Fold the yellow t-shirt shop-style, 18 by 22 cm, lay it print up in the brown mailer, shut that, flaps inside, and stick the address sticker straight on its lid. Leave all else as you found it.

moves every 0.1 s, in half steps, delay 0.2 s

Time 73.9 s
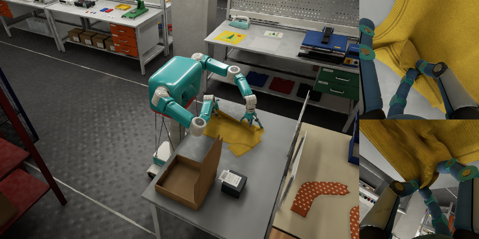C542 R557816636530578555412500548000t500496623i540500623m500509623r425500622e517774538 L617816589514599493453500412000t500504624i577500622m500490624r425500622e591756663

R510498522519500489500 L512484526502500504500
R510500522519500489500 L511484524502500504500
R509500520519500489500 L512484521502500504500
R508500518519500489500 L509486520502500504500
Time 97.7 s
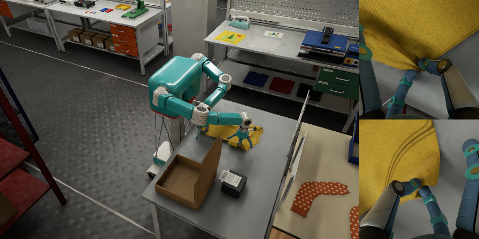C542 R592820548500600500453500412000t500495624i575500622m500508624r415500617e521752539 L531832586499600498585499448004t500507623i592500612m500489623r404500609e573764646

Lm500504500
Lt500499500m500501500
Lt500485492i503500498m500519487r502500501
Lt500474481i500500499m500533470r504500503
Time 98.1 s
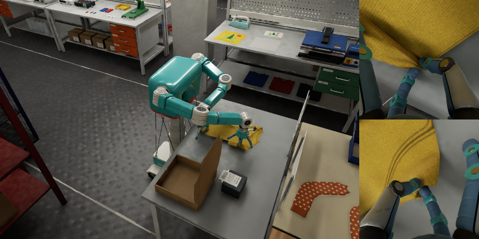C542 R592820548500600500453500412000t500495624i575500622m500508624r415500617e521752539 L531832587499600498585500448003t500510623i592500612m500493623r404500609e573764646

L500500500t500469473i497500502m500539457r505500504
L499494503i495500504r505500504
L498488505498496501500i495500504r505500504
L499480507495490503500i494500504r505500504
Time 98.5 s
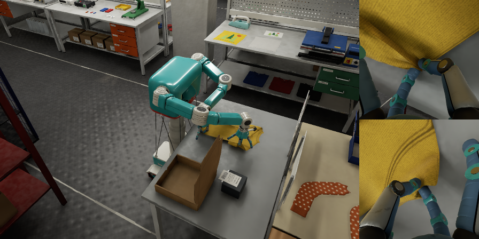C542 R592820548500600500453500412000t500495624i575500622m500508624r415500617e521752539 L531831587499600498585500448001t500507622i591500613m500493622r408500612e573764646

L500478509493490504500i494500504r506500504
L501478511491496505500i494500504r506500504
L500482509i494500503r506500504
L499490507i496500502r506500503
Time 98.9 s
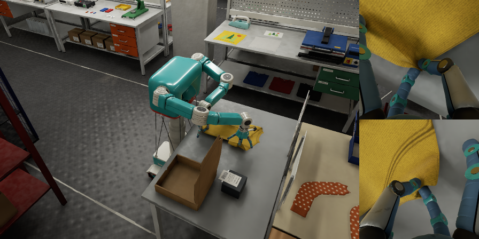C542 R592820548500600500453500412000t500495624i575500622m500508624r415500617e521752539 L532828588497600493588499452001t500507622i584500618m500493622r415500617e577763649

Li497500501r505500503
L498498501i496500502
Lr503500502
Li496500502r502500501
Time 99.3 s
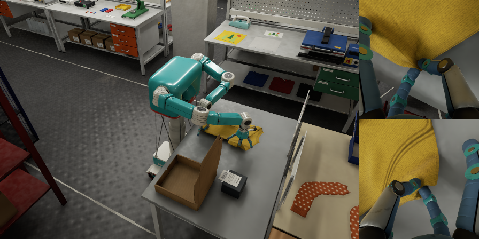C542 R592820548500600500453500412000t500495624i575500622m500508624r415500617e521752539 L532827589496600492588500452001t500507622i579500620m500493622r420500620e578762649

Lr501500500
hold
Lr501500500
Li497500501
Li494500501
Li479500506r501500500
Li479500505
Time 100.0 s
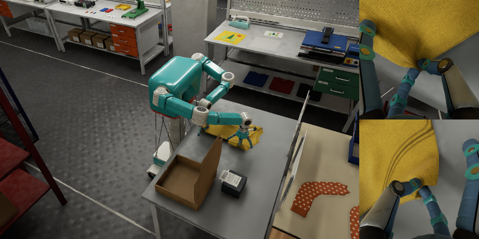C542 R592820548500600500453500412000t500495624i575500622m500508624r415500617e521752539 L532827589496600493588500452001t500507622i574500623m500493622r423500621e578762649

Li479500504
Li484500501
Li488500500
Li490500499
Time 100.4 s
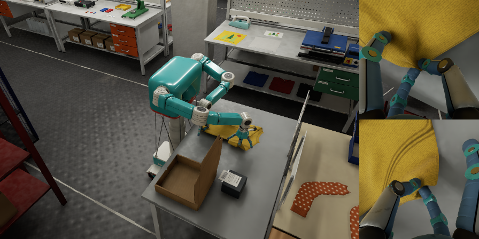C542 R592820548500600500453500412000t500495624i575500622m500508624r415500617e521752539 L532827589496600493588500452001t500507622i552500628m500493622r424500621e578762649

Li492500498
Li493500498
Li493500498
Li494500497
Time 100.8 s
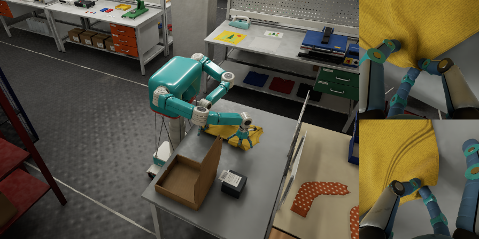C542 R592820548500600500453500412000t500495624i575500622m500508624r415500617e521752539 L532827589496600493588500452001t500507622i539500627m500493622r424500621e578762649

Li495500497
Li497500498
hold
R499494503 L498496501496500502500
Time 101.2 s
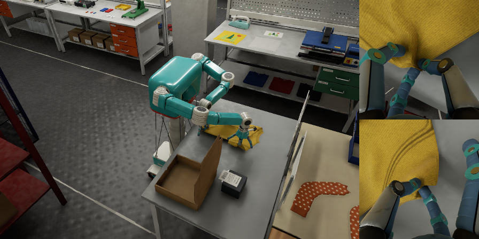C542 R592820548500600500453500412000t500495624i575500622m500508624r415500617e521752539 L532827589496600493588500452001t500507622i532500623m500493622r424500621e578762649

R501490506 L499494503491500505500
R503486510 L501494506488500507500
R506482511 L501492506486500508500
R507480512 L502490508482500510500
R506478515 L501490511479500512500
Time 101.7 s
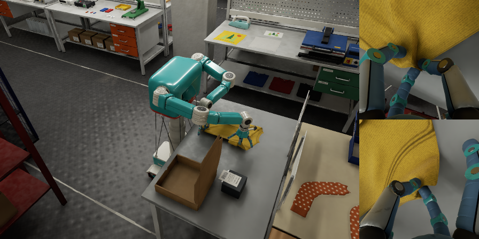C542 R593819549499600500453500412000t500495624i575500622m500508624r415500617e522751540 L532826589493599486588500452001t500507622i532500623m500493622r424500621e582763653

R508478518 L502490512477498513500
R509480520 L503490510479500512500
R510482522 L503492510479500512500
R510484522 L504492511479500512500
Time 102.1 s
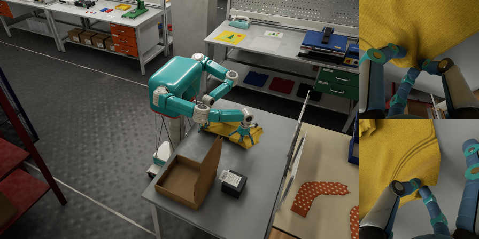C542 R595815553500600500453500412000t500495624i575500622m500508624r415500617e524749542 L533824591485594471588500453001t500507622i532500623m500493622r424500621e589767662

R513484523499500498500 L505492513477500513500
R512486526498500496500 L505490513477500513500
R513486527497500495500 L506492515479500512500
R514486529496500493500 L504492516479500512500
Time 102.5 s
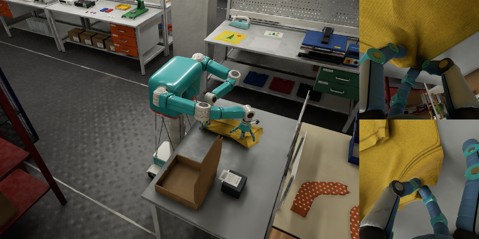C542 R597812558500600500453500412000t500495624i575500622m500508624r415500617e526748545 L534823593476587456588500452001t500507622i532500623m500493622r424500621e594772673

R516488533 L504492516477500513500
R516490533497500495500 L506494515477500513500
R516494533496500493500 L506496515481500511500
R516498533496500493500 L505498513484500509500
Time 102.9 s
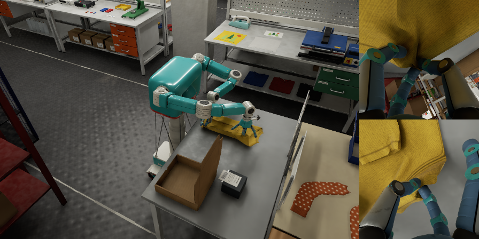C542 R601810564504600497453500412000t500495624i575500622m500508624r415500617e528747549 L535821596469576443588500452001t500507622i532500623m500493622r424500621e597779685

R517502534499500494500 L505498513486500508500e502516538
R518506536499500494500 L505498513488500507500e503512535
R517510534496500493500 L505498513489500506500
R517512534496500493500 L504500511489500506500
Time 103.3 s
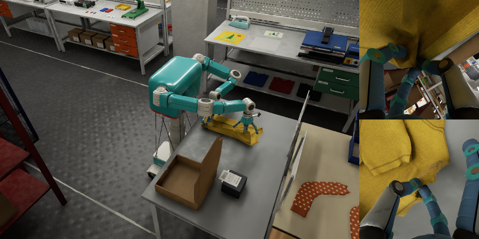C542 R605810571509600496453500412000t500495624i575500622m500508624r415500617e531747554 L537821598464566434588500452001t500507622i532500623m500493622r424500621e598783693

R517512534496500493500 L504498511489500506500
R516512533496500493500 L504498511491500505500
R515514531496500493500 L504500511495500503500
R515516531497500495500 L504500511496500502500
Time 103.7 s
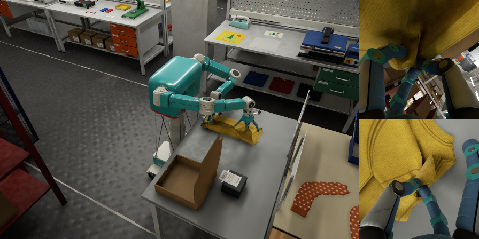C542 R609814578514599493453500412000t500495624i575500622m500508624r415500617e533749560 L538821601462560429588500452001t500507622i532500623m500493622r424500621e598786700

R514516529497500495500 L503500510496500502500
R512516526497500495500 L503502510
R510514522497500495500 L500502509498500501500
R508512518 L499500507
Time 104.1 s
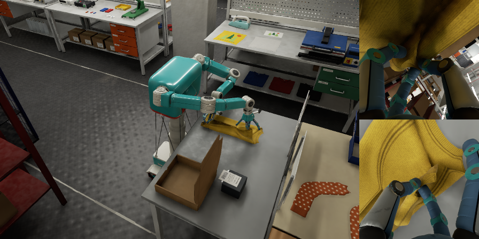C542 R612817585517598491453500412000t500495624i575500622m500508624r415500617e535752566 L539821603461557428588500452001t500507622i532500623m500493622r424500621e598787704

R505508513498500496500 L500498504498500501500
hold
hold
hold
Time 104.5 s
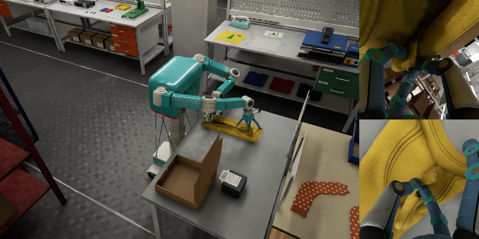C542 R614820588520597489453500412000t500495624i575500622m500508624r415500617e536754569 L540822604460556427588500452001t500507622i532500623m500493622r424500621e598787705

R500496500
L498498501
R496498502 L498500505
R493500504501500502500 L501502511
R491502505 L502502512
R492504507 L504500511e503492510
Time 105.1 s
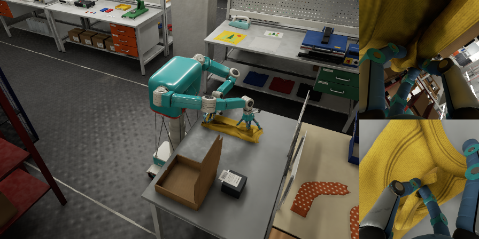C542 R613821588520597489453500412000t500495624i575500622m500508624r415500617e536753568 L540822604460556427588500452001t500507622i532500623m500493622r424500621e598788706

R491504505501500502500 L503500510e505492509
R492502507 L503500510e502496508
Le499500507
R496496502
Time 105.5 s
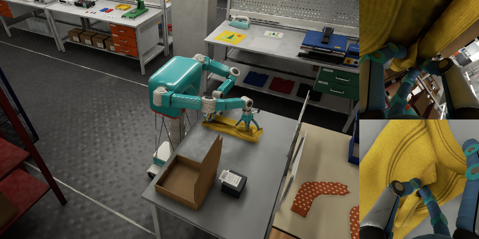C542 R612822589518598490453500412000t500495624i575500622m500508624r415500617e536754568 L541823607460556427588500452001t500507622i532500623m500493622r424500621e598786708

L498498501
hold
hold
hold
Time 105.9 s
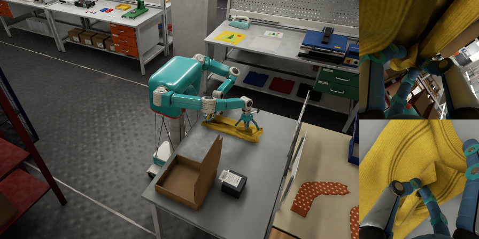C542 R611822589518598490453500412000t500495624i575500622m500508624r415500617e536754567 L541823607460556427588500452001t500507622i532500623m500493622r424500621e598787709

Lt500473477m500537462
Lt500498495m500512490
Lt500516501m500492500
hold
Lm500489502
Lm500488502
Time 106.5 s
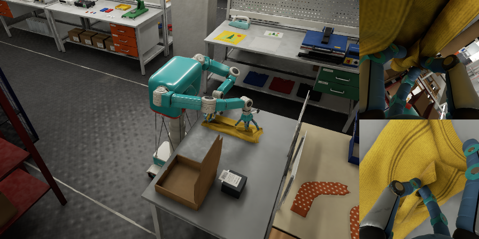C542 R611822589518598490453500412000t500495624i575500622m500508624r415500617e536754567 L541823607460556427588500452015t500519622i532500623m500490621r424500621e598787709

Lm500490501
hold
hold
hold
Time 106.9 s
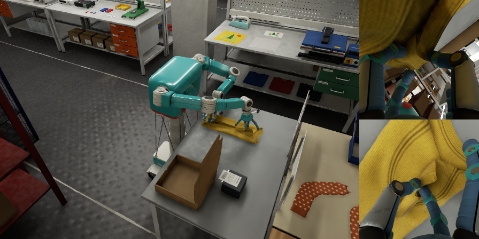C542 R611822589518598490453500412000t500495624i575500622m500508624r415500617e536754567 L541823607460556427588500452031t500523623i532500623m500479623r424500621e598787709

hold
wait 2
L501494506504500498500
L504490511509500495500
L509486516513500491500
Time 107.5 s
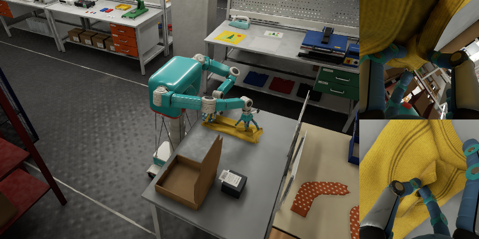C542 R611822589518598490453500412000t500495624i575500622m500508624r415500617e536754567 L541823608461557428588500452032t500523623i532500623m500477623r424500621e598786709

L508486518518500490500
L508486518521500488500e514456481
L507486517523500487500e514450472
L506486515525500487500e511450466
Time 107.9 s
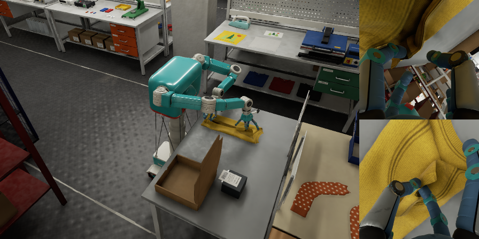C542 R611822589518598490453500412000t500495624i575500622m500508624r415500617e536754567 L543821611465568435588500453032t500523623i532500623m500477623r424500621e601778707

L503488514525500487500e508454464
L502490512525500487500
L501490511525502487500
L501492506521502488500
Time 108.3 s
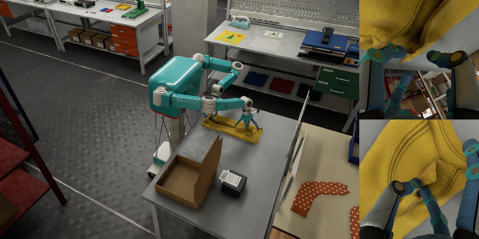C542 R611822589518598490453500412000t500495624i575500622m500508624r415500617e536754567 L545819614473581449588500453032t500523623i532500623m500477623r424500621e603768699

L499494503514500492500
L499496503507500496500
hold
hold
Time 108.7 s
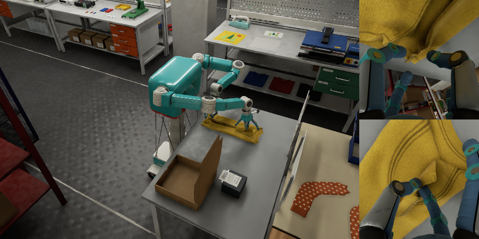C542 R611822589518598490453500412000t500495624i575500622m500508624r415500617e536754567 L545818616477588458588500452032t500523623i532500623m500477623r424500621e603763694

hold
R499500503t500530473i502500499m500460458 L500496500501502497500
R501502502t500511488i510500495m500479481r495500496 L504492500504506495500
R499504503t500486498i513500493m500509497 L507490501507512492500
R500504504t500477500i516500490m500521500r491500492 L510488501506514490500
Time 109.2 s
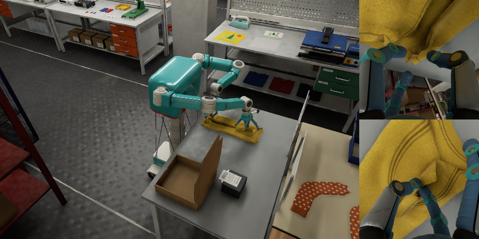C542 R612823590518598490453500412000t500494623i578500620m500507624r414500617e536754568 L546818616478589460587499451032t500523623i532500623m500477623r424500621e603762693

R501504506t500475501i513500491m500525501r492500494 L513488502508516489500
R501502506t500486501m500518502r494500495 L513488502508518489500
R503502510499500498500t500496500m500507500 L512488500509518488500
R506500515498500496500m500501501 L513488499509518488500
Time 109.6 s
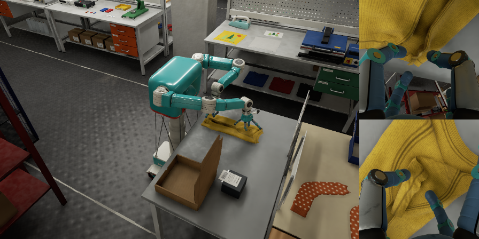C542 R612824590518598490453500412044t500470623i595500610m500527622r405500610e536755569 L549816616481593468580495440032t500523623i532500623m500477623r424500621e603757690

R507498521498500496500t500501500i501500499r499500499 L512490500509518488500
R509496525497500495500 L512492500509518488500
R511496528496500493500 L512494500509518488500
R511492528496500493500 L511496499508518489500
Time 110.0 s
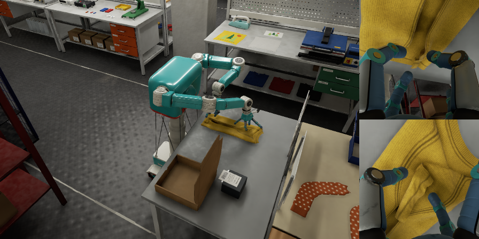C542 R614824595521597489453500412044t500471623i596500609m500529623r404500608e537756573 L552814616486596477571493430032t500523623i532500623m500477623r424500621e602752686

R511486528496500493500 L511496499508518489500
R507480526 L512496498509518491500e493484483
R499466519 L510498497508520493500e492484482
R489452508501500502500 L510500497508520493500e493488483
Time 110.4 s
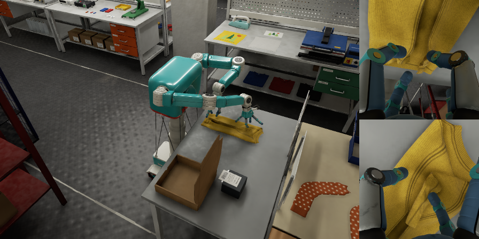C542 R616822600525596486453500412044t500471623i595500609m500528623r404500608e538755579 L555814616491598485560493420032t500523623i532500623m500477623r424500621e600749683

R475446488504500507500 L510502497508520493500e496498484
R469438469506502511500e491452450 L511500496507520492500
R457450451509510513500 L511502499510522492500
R455454438510520510500 L510498497508520493500
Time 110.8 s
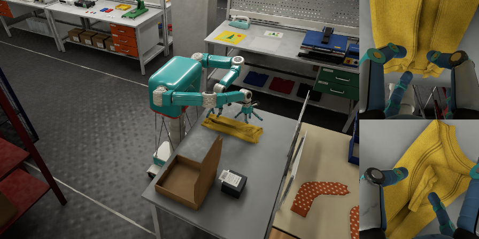C542 R612812598521597489452500412044t500471623i595500609m500528623r404500608e537748572 L557815615494599492547495412032t500523623i532500623m500477623r424500621e599747679

R450476429510526510500 L507506496508518493500
R451482424510530510500 L507504496506518494500
R457490430510532510500 L505502497504514495500
R464496442510530510500 L504502500504510495500
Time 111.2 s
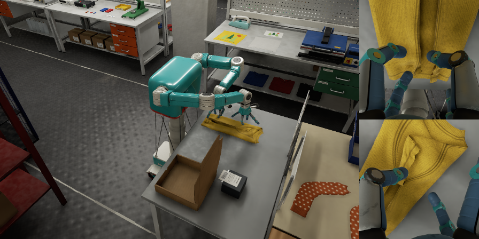C542 R602806583512599493437502422044t500471623i595500609m500528623r404500608e531741556 L560816614498600498533499406032t500523623i532500623m500477623r424500621e598746676

R479498466507518508500
R492498489502506504500
R498496501 L498498501
hold
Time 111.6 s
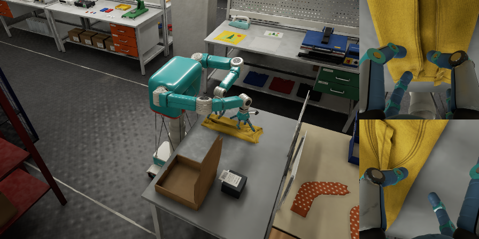C542 R597806575506600497427502432044t500471623i595500609m500528623r404500608e527741549 L561817614500600500529500404032t500523623i532500623m500477623r424500621e597746675

hold
Lt500507503i506500502m500492503r500500501
Lt500523505i519500504m500477505r501500501
Lt500538503i528500502m500465503r503500501
